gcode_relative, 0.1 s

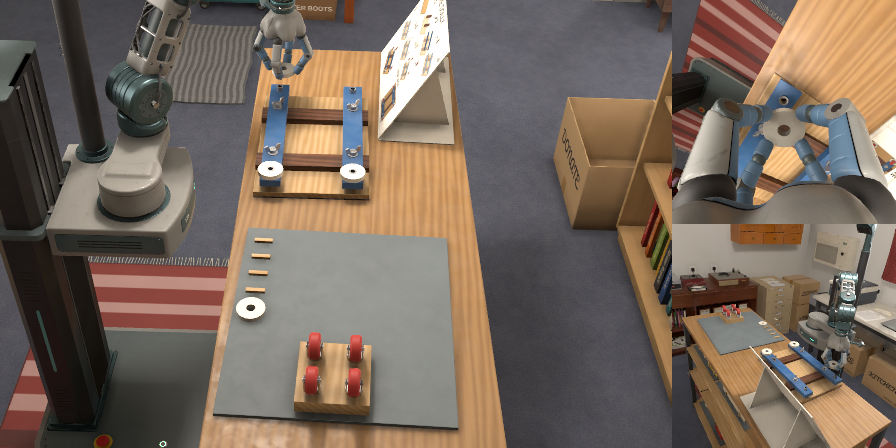R 359 453 135, -1 0 -100, 98 -21 -1, 50, tips 0 -34 157, 34 0 157, 0 35 157, -35 0 157. Base. Camera 496 -1451 1308, 0 75 -67, 100 2 2

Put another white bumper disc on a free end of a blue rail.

G91 G1 X-1.6 Y2.9 Z-5.0 A0.0 B0.0 C0.0 S35.8
